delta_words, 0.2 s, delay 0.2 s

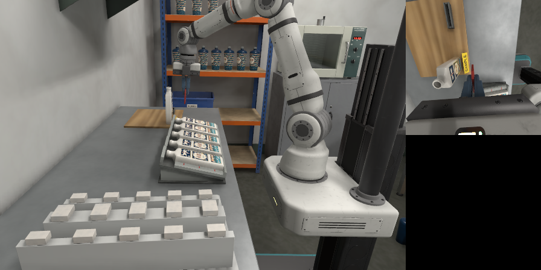R -69 232 1143, -5 100 0, 100 5 1, 4. Base. Camera 383, 1 35 94, 100 -2 0

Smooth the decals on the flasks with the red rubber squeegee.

R right 15 up 2 near 92 tipleft 1 close 4 B500500500
